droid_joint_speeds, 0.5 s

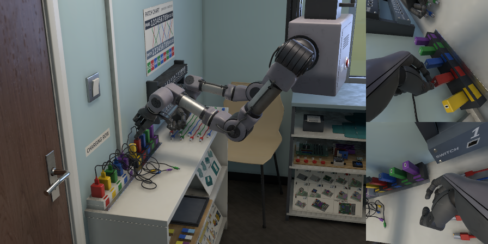R joints 40 -12 59 29 -87 42, 604 3 76, -42 79 -46, 75 1 -66, 9, tips 16 29 108, 22 63 109, 5 43 74, -11 40 66, -27 38 59. L joints 31 -6 84 7 -72 -81, 676 224 114, 52 40 -75, -42 89 19, 0, tips 18 -39 125, 21 -52 119, 5 -34 76, -11 -33 67, -26 -33 61. Torso joints 457. Base. Camera -301 1665 785, 44 -83 -34, -89 -46 -3

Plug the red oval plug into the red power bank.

[0.00, 0.00, 0.00, 0.00, 0.00, 0.00, 0.90, 0.000, 0.000, 0.000, 0.000, 0.000, 0.000, 0.000, 0.000, 0.000, 0.000, 0.000, 0.000, 0.000, 0.000, 0.000, 0.00, -0.01, 0.01, -0.02, 0.02, 0.08, 1.00, 0.000, 0.000, 0.000, 0.000, 0.000, 0.000, 0.000, 0.000, 0.000, 0.000, 0.000, 0.000, 0.000, 0.000, 0.000, 0.000, 0.000, 0.000, 0.000]
